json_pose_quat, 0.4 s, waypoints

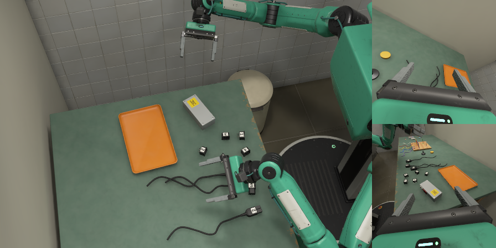R 615 -279 182, 23 87 -44, 97 -19 15, 106. L 666 252 220, 88 -11 -46, 5 -94 33, 103. Camera 800 859 1577, -6 -52 -85, -99 14 -1
{"right": {"position": [0.615, -0.279, 0.182], "rotation": [0.288, -0.627, -0.570, -0.447], "gripper": 0.106}, "left": {"position": [0.666, 0.252, 0.220], "rotation": [0.130, 0.847, 0.109, 0.504], "gripper": 0.103}}

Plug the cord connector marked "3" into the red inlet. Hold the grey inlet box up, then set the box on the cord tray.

{"right": {"position": [0.628, -0.260, 0.162], "rotation": [0.283, -0.608, -0.636, -0.382], "gripper": 0.102}, "left": {"position": [0.662, 0.223, 0.200], "rotation": [0.071, 0.861, 0.235, 0.446], "gripper": 0.096}}
